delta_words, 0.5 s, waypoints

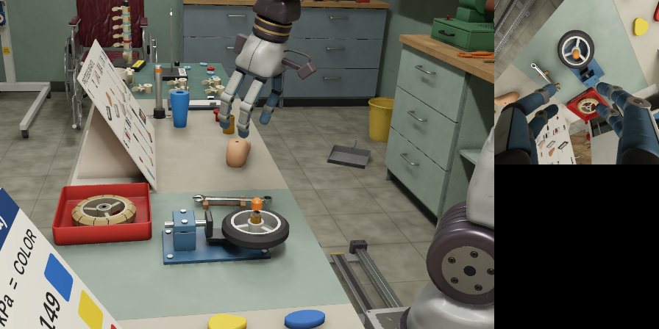R 11 297 891, -21 97 11, -47 0 -88, 60, tips 18 -38 147, 18 38 147, -18 38 146, -18 -38 147. Camera 551, 2 39 92, 100 -4 0

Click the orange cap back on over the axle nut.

done
